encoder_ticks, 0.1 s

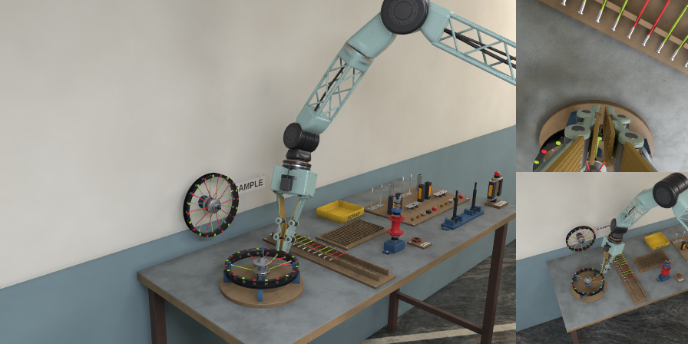R joints 17 59 88 36 36 66, 910 -142 73, 13 33 -94, -92 39 0, 5. Torso joints 260. Base. Camera 802 1319 733, 12 -95 -28, -99 -12 0
2239,2721,3052,2463,2460,2796,5,260,0,0,2048

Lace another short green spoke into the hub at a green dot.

2235,2721,3053,2470,2458,2793,0,260,0,0,2048
